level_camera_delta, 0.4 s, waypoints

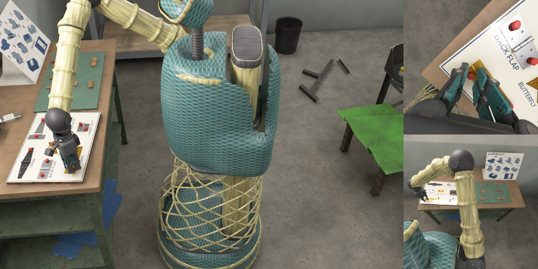R -503 1159 1114, 0 100 0, -60 0 80, 20. Base. Camera 1208, 0 67 74, 100 0 0

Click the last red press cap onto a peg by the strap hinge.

R499492502500500500504
